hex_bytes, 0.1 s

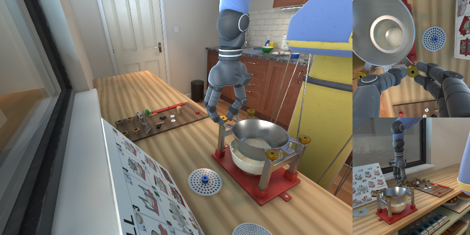R 139 273 477, 0 100 0, -97 0 -25, 15, tips 0 -19 175, 15 19 177, -15 17 177. Base. Camera 455, -3 49 87, 100 6 0

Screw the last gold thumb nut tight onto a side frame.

8007FD813800800800FF3800800800800800800800800800800800800
